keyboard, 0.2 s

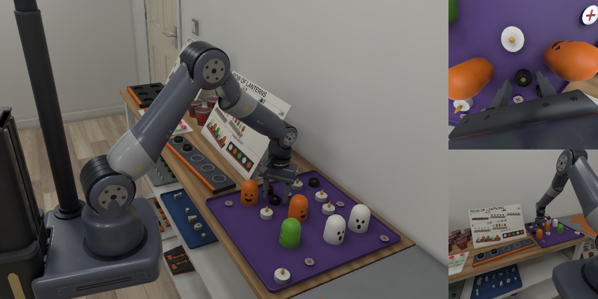R 180 709 979, 0 100 0, -92 0 38, 54. Base. Camera 738, 1 48 87, 100 -2 0

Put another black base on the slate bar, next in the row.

> f3
